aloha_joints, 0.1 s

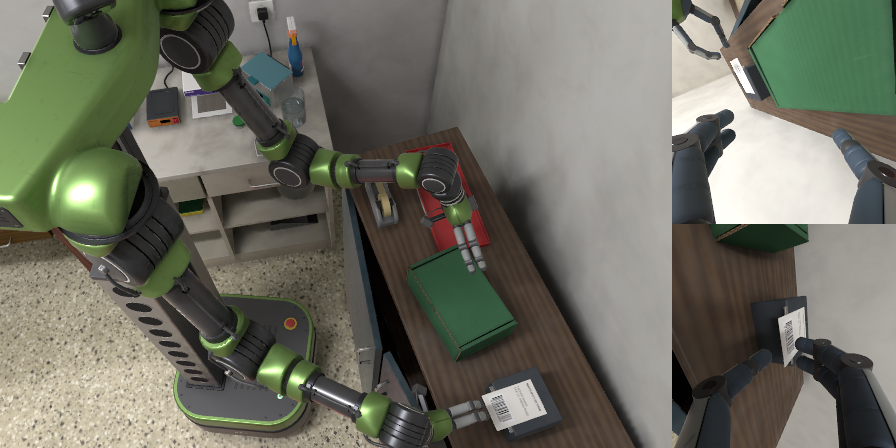R joints 22 15 86 18 -85 -44, 676 -329 1070, 82 37 -44, 42 15 90, 25, tips 0 -22 146, 12 20 147, -12 20 147. L joints -14 21 93 -5 -89 -65, 677 4 1143, 45 -65 -62, 13 73 -67, 108, tips 0 63 145, 12 -62 147, -12 -61 147. Torso joints 816. Base. Camera 452 -615 2307, -7 50 -86, 100 9 -3
[-0.248, 0.374, 1.623, -0.079, -1.561, -1.127, 0.85, 0.000, 0.063, 0.145, 0.012, -0.062, 0.147, -0.012, -0.061, 0.147, 0.386, 0.255, 1.510, 0.313, -1.488, -0.771, 0.20, 0.000, -0.022, 0.146, 0.012, 0.020, 0.147, -0.012, 0.020, 0.147, 0.816, 0.000, 0.000, 0.000]

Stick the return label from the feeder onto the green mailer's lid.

[-0.248, 0.374, 1.623, -0.079, -1.560, -1.127, 0.86, 0.000, 0.063, 0.145, 0.012, -0.062, 0.146, -0.012, -0.062, 0.146, 0.354, 0.278, 1.434, 0.283, -1.407, -0.757, 0.20, 0.000, -0.022, 0.146, 0.012, 0.021, 0.147, -0.012, 0.021, 0.147, 0.816, 0.000, 0.000, 0.000]
